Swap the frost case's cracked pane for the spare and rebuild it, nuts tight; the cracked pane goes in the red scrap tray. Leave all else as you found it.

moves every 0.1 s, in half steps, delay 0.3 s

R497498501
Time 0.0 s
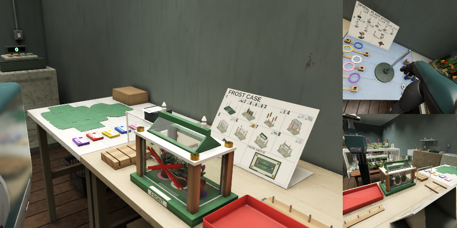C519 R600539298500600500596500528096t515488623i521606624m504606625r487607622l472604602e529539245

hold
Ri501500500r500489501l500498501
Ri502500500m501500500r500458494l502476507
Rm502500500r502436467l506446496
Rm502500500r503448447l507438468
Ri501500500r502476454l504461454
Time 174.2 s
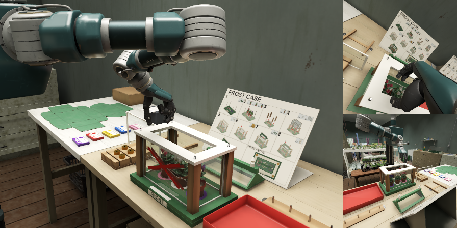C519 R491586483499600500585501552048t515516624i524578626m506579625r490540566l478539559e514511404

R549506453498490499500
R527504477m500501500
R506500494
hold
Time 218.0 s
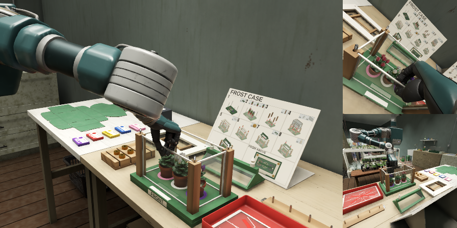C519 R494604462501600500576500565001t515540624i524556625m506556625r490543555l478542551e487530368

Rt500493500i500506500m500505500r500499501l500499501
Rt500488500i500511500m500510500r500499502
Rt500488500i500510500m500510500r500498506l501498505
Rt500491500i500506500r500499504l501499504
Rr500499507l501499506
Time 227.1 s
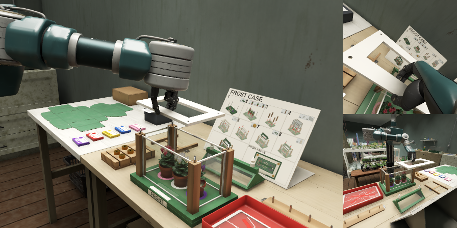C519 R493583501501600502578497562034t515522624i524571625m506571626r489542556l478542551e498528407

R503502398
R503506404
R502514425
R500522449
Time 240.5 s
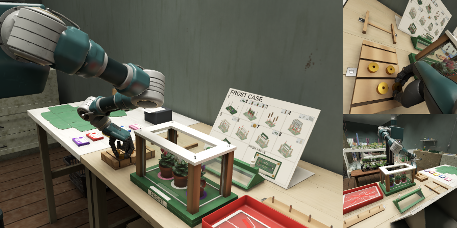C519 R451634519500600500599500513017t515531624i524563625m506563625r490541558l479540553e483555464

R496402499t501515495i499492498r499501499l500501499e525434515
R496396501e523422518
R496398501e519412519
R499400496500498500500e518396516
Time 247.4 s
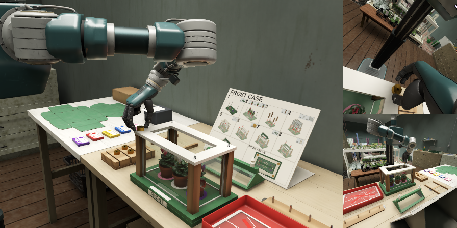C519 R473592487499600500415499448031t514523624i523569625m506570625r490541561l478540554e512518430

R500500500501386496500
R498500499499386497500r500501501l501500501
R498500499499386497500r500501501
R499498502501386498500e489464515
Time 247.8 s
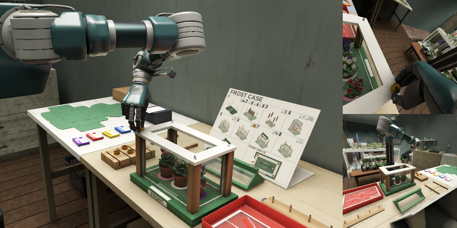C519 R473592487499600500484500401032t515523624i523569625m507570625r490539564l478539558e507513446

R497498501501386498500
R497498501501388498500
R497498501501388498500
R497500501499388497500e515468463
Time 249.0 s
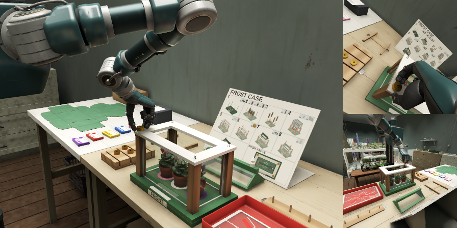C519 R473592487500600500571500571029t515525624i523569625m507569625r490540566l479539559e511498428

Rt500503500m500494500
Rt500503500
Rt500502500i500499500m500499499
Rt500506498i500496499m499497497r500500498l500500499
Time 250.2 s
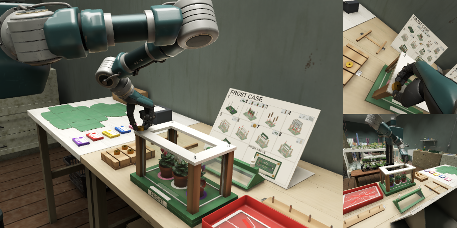C519 R473593487500600500587500550019t516530624i524565625m506564625r490540562l479539556e512508431

R499500497500614500500t501510497i500497499l500500498
R499500497500614500500r500501498l500501498
R499500497500614500500t501511497r500501499
R500500500500614500500t503511497m500498499r500501499
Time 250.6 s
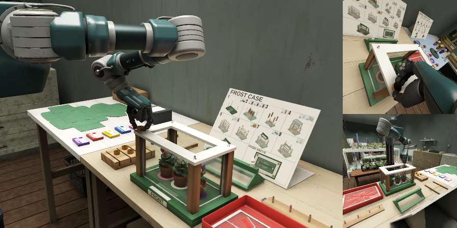C519 R473593488499600500595501467019t515530624i524565624m506563625r490540559l479540553e507518445

R503500499500614500500i499497500l500501499e503414511
R503500499502614501500r499501499
R505498497503616499500t506511498m500497500r499501499
R504500493502616501500m499495499r499502499
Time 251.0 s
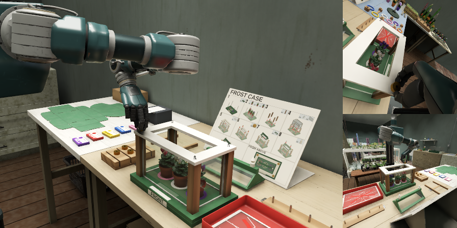C519 R473593488499600500537500407017t512531623i523564624m506560624r490541557l478541552e506528446

R504502493500616500500m499496499e523476442
R504502493500614500500t507512497m500498498r500501500
R503502492503614499500t508512497i500499500m500499499
R503502491503616499500m500498499
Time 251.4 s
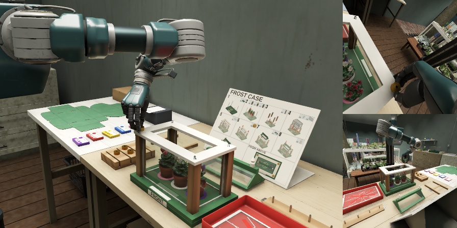C519 R473592488500600500454500411017t512530624i523564625m506559624r490542556l478542551e509519441

R502502488502616501500t509512497i500498499
R500502487502614501500
R497502489500608500500
R496502488500600500500t509510497m500495498e496466429
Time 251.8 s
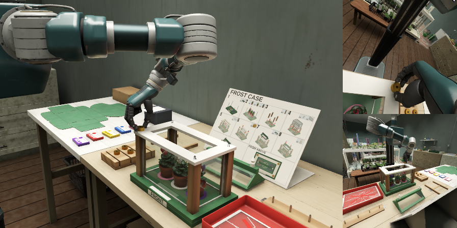C519 R473592489500600500403500477017t512530624i523564625m506560624r490543556l478542551e513516424

R493502489502578501500t504505499i500498500m500497499e495464452
R491502491t499500500i500499500m500499500e497484478
R490502492501488498500t498498500i500500499m500501500e501518498
R492502493499440497500t499497500i500501499e505544523
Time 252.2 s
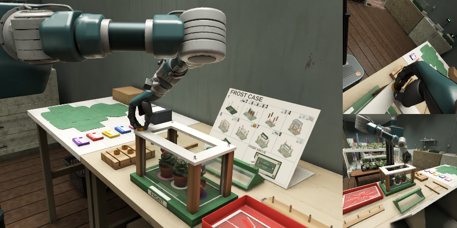C519 R474592488500600499417500555017t513532624i523566625m505562625r490543556l478542551e514512405

R495500496501408498500t500497500i500502500m500501499
R496500499500392500500t500497500i500503501m500500499
R496500501500388500500t500497500m500501499
R496498501498386499500i499500500
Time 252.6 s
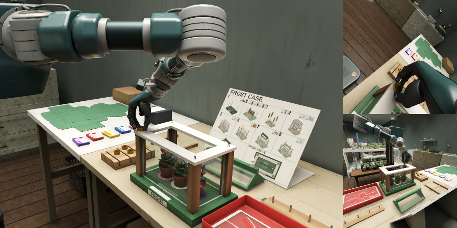C519 R474592487500600499415500553021t512530624i523566624m505566626r490543556l478542551e514514404

R496498499499384497500i500499500
R496498501499384497500e480488599
R497500501499386497500e475476593
R498498499499386497500
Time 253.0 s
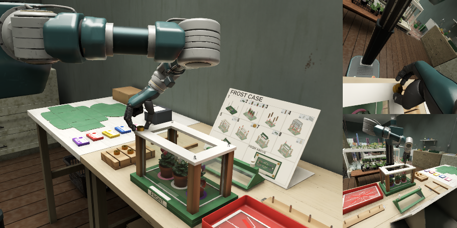C519 R474592487499600500403499474027t512526624i523569625m505566625r490543556l478542551e513518423

R498498499499386497500
R499500497499386497500e475480555
R498500499501386498500
R498500499501386498500
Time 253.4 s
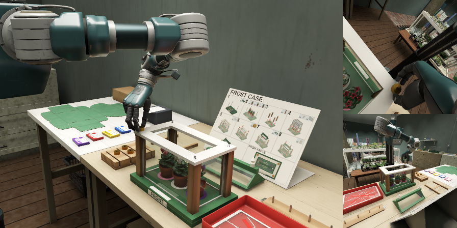C519 R473592487499600500457500410028t512525624i523568625m505567625r490543556l478542551e508514442

R498500499499386497500t501500500m501502500r500499501l500499501e487468521
R497498501501386498500t502499500i500501500r500500503
R497498501501386498500m501502500r500499504l501498505
R497498501499388497500t502499500r500499503l501499503
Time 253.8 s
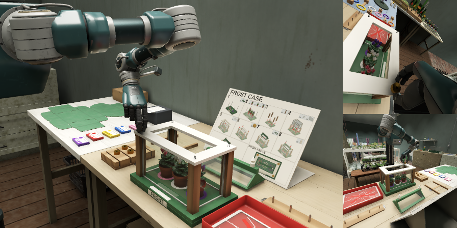C519 R473593487499600500541500409027t512525624i523568625m505567625r490543556l478542551e504510452

R497500501499388497500i500501500r500498506l501499506
R497500501500386500500m500501500
R497500501500386500500t501502500i500498500m500498500r500499505l500499504e523466430
R496500499500390500500t501504500i500498500m500499500e537502394
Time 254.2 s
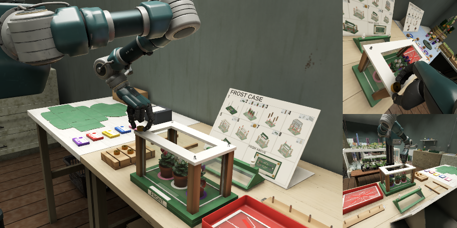C519 R474592487500600500596500471030t514524624i523569625m506569625r490542560l478540554e503502451

R498500499501400498500t500502500e546540363
R500500500501438498500t500503500i500498500m500496500e534544393
R500500500t500503501i501500500e512534451
hold
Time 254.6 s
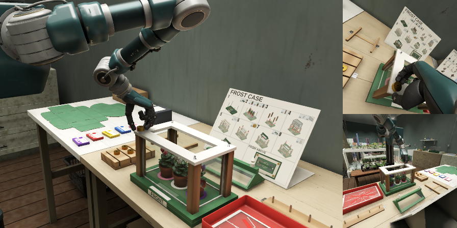C519 R473593487499600499584501553027t515526624i523568625m506568625r490541565l478539559e509497436

Rt500504501m500496501
Rt500505500m500501501
Rt500503499i499499500m501500500
Rt500507497i499497499m500498498r500500499l501500499
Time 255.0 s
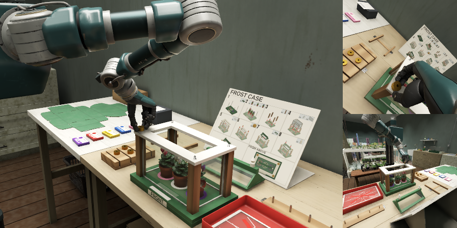C519 R474593487500600499567500575022t515529625i524568625m506565625r490541566l478539559e513504423

Rt500508497i499495499m500495498r500500497l501501497e503506491
R497500501500510500500t500505499i500497500m500497499
R496500501502550501500t500506499m500497499r500500497
R496500501502590501500t500507498i499497499m500497499r500500497l500500498
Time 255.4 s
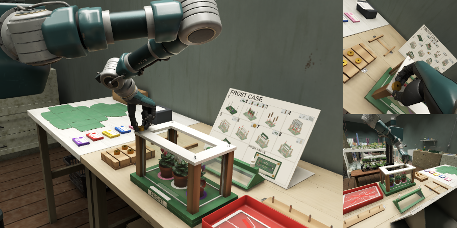C519 R474593487500600500567500574020t515531625i524568625m506565625r490541565l478539559e513504423

R495500503500610500500t501508498i499496499m500497499l500500498
R493500502500614500500t503509498i499496499m500497499r500500497l501501498
R493500502500614500500t505510497i499496499m500496499r500501497l501501498
R495500503500614500500t505510497m500496498l500501498
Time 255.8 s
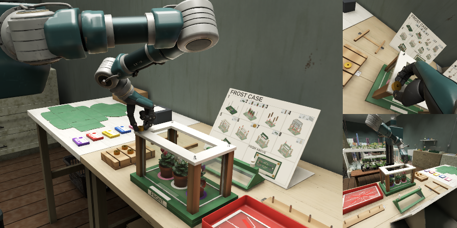C519 R474593487499600500588500547018t513532624i524567626m506563625r490541562l479540556e512510431

R497498501500616500500t505511497i499494498m500495498r500501497l500500498
R497498501500616500500l500500498
R497500501499616502500r500501498l500501498
R497500501500616500500e496400530
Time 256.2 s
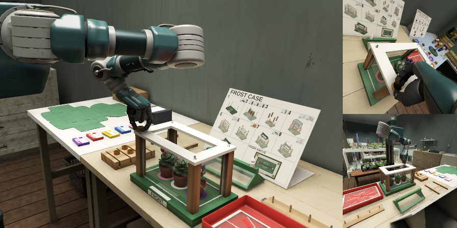C519 R473593487500600501597501474017t513533624i523566625m506563625r490541559l479541554e507524444

R500498500500616500500
R502496501500618500500m500499500r499501499
R503498497501616503500
R503498497502616501500
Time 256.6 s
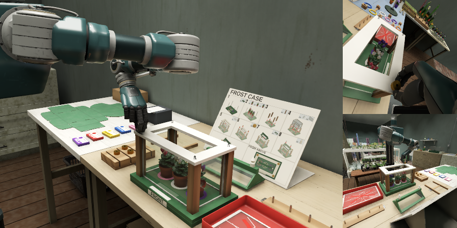C519 R472593488499600500535500406016t515532624i523566625m506560623r490542556l478542551e505521449

R502498494500616500500e524468441
R502498494499616502500
R502500494502616501500t507513497i500497500
R503500492502616501500
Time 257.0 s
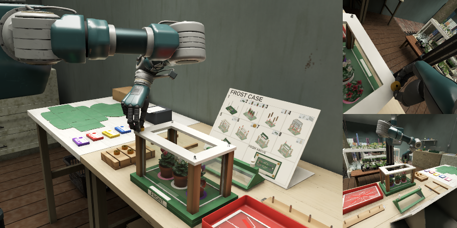C519 R473593489500600500450501413016t513532624i523565625m506561624r490543556l478542551e509520441

R501500492502616501500
R499500491500614500500
R497500491502608501500t508513496i499496499m499497499e500478411
R495500490502600501500t508512497e496468431
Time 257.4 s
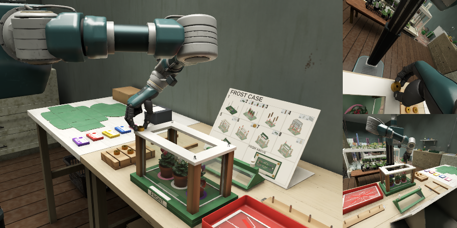C519 R474593489501600500402501481016t512532624i524565625m506561624r489543556l478542551e514516423

R492500491501572503500t504505498i500498499m500498499e495472458
Rt500499500i500499500m501500500e497488482
R491500495500478500500t500498500i500501500m501501500e501526503
R493498496498432499500t500498500i500502500m501501500e506546527
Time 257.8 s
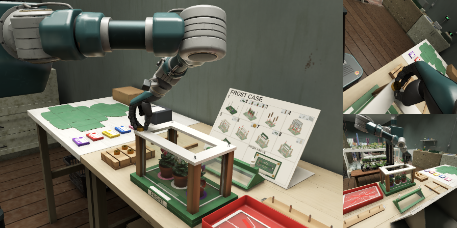C519 R475593489501600500418501558016t512533624i523566625m505562624r489543556l478542551e514511405

R495498496498406499500t501498500i500503500m500502499e503538560
R496498501500392500500t501497500i500504500m500502499
R496498501500388500500t502493500i500504500m500505500r500499502l500499501
R496500501498386499500t503493500i500501500m500505500r500498506l501498505
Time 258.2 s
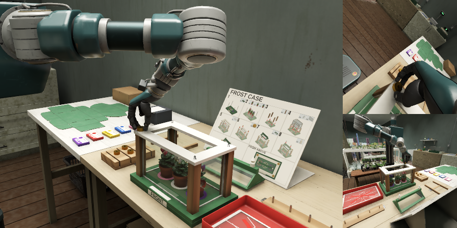C519 R474593488500600500413500550021t511530624i524567625m506565625r489543556l478542551e514514405

R496500501498386499500t502496500m500503501r500499504l500498504
R497498501499386497500r500499507l501498506e477484600
R498498499499386497500t501501500
R498498499499386497500r500499505l501499504
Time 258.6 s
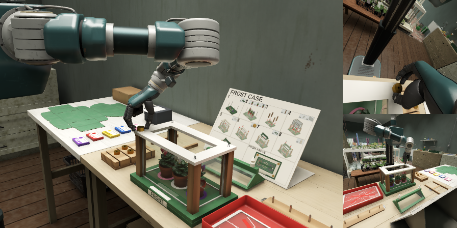C519 R474593488500600501405500469031t513524624i524571625m506570625r490542558l478541552e513518425

R498500499499386497500r500500502e474482565
R498500499501386498500r500500502
R497500501501386498500
R497502501499386496500e480470534
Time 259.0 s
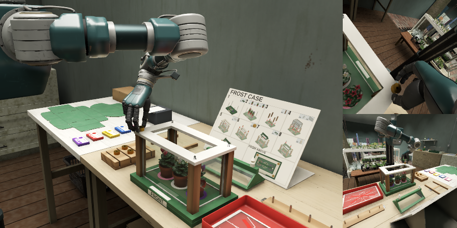C519 R473593488499600500461500408032t515523624i524570625m506570625r490540564l479539558e508515443

R497498501499386496500
R497498501501386498500
R498498499500386500500
R496500499498388499500
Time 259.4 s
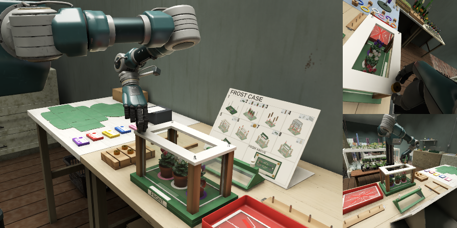C519 R474593488500600500545500410032t515524624i524570625m506570625r490540566l479539559e504509453

R496498501499388497500e514468465
R497500503501388498500
R497500501500388500500
R496500499498390499500t500504499i500498499m500498499r500500499e542500387
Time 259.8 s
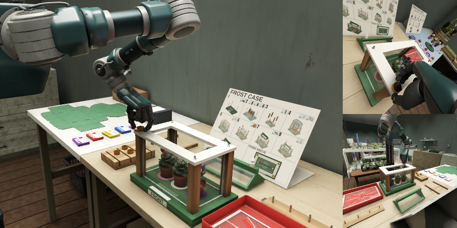C519 R474593487500600500597500476032t515524624i524570625m506570625r490540566l479539559e503502451

R496500499501404498500t500503500i500497500m500496500r501500500e548542362
R501502498503448499500t500504500i500496500m500495500e530546405
Re511528460
R496500505500500500500t500503500i500501500m500495500
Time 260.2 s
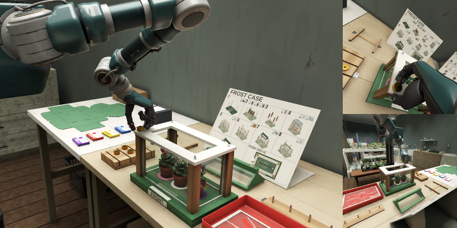C519 R473593488500600499582501557031t515524624i524570625m506570625r490540566l479539559e509497435

Rt500503500m501500500r499500500
Rt500503500m500501500
Rt500504500
R498500499t500502500i500498500m499496499
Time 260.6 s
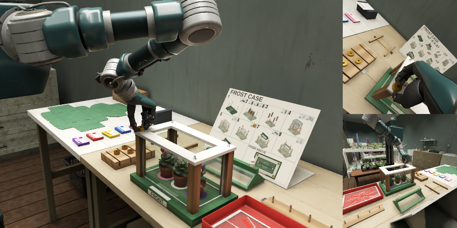C519 R473593487500600500567500574023t515528624i524567625m506565625r491540566l479539559e513504424

Rt500506498i499495499m500493498r500500497l500501498
Rt501510497i499494499m500492498l501500497e503506492
R497500501500504500500r500500497l501500497e503516492
R497500501500534500500t500511497i500497499m500493498r500500497l501501497e501540517
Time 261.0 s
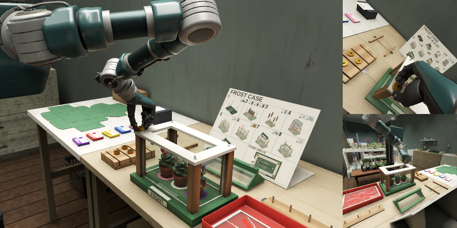C519 R473593487500600500567500574023t515530624i524569625m506567626r490540566l479539559e513504423

R497500501500576500500i500497499r500500497l501501497
R496500501500602500500
R496500501500610500500r500500497l500500498e475528593
R496500501500612500500
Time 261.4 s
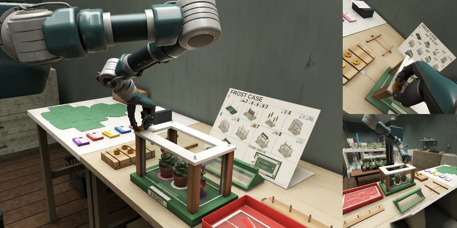C519 R473593487500600500574500567019t516531624i523565625m507564626r490540563l479539556e513508424

R496500499500614500500t501511497r500501497l500500498
R497500497500614500500
R496500499500614500500
R496500499500614500500r500501499l500501499
